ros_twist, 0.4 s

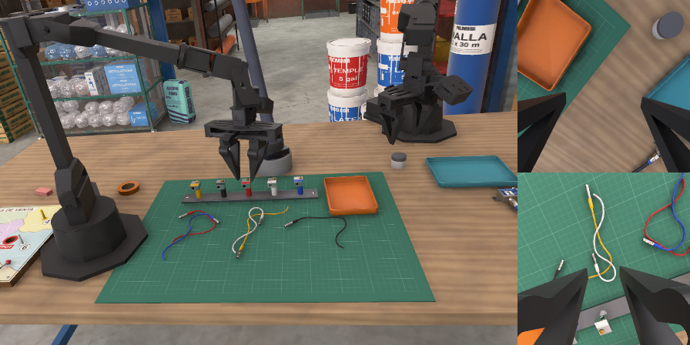R 187 -166 117, 9 -9 -99, -79 -61 -2, 28. L 282 166 138, -4 -2 -100, -3 100 -2, 66. Camera 812 -440 484, -79 38 -47, 48 87 -9

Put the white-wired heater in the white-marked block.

right_twist: {linear: {x: -0.029, y: 0.032, z: -0.026}, angular: {x: -0.02, y: 0.01, z: 0.35}}
right_gripper: {position: 0.028}
left_twist: {linear: {x: -0.002, y: 0.027, z: 0.004}, angular: {x: 0.00, y: 0.00, z: 0.00}}
left_gripper: {position: 0.066}
